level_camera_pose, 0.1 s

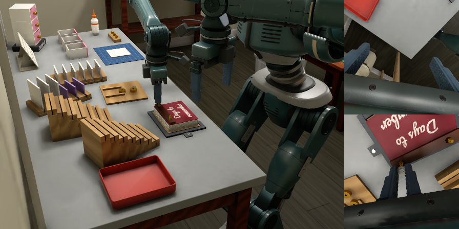R -45 592 1119, -1 100 1, 15 1 -99, 14. L 98 424 852, 0 100 -1, 67 1 74, 110. Base. Camera 1464, 0 51 86, 100 0 0
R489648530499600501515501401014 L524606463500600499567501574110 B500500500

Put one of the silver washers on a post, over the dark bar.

R490649530499600501515501401007
